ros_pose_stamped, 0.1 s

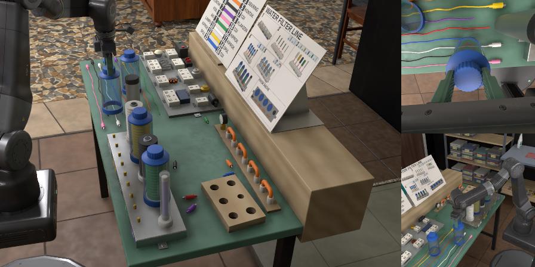R 386 412 189, 0 0 -100, 8 -100 0, 42. Base. Camera 330 -1165 957, 21 80 -56, 97 -23 2
pose: {position: {x: 0.3855, y: 0.4120, z: 0.1889}, orientation: {x: -0.999, y: -0.041, z: 0.000, w: 0.002}}
gripper: {position: 0.0423}
base: {forward: 0.0000, left: 0.0000, turn_left: 0.000}

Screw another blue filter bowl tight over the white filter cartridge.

pose: {position: {x: 0.3854, y: 0.4129, z: 0.2315}, orientation: {x: -0.996, y: -0.093, z: 0.000, w: 0.002}}
gripper: {position: 0.0324}
base: {forward: -0.0002, left: -0.0002, turn_left: 0.000}
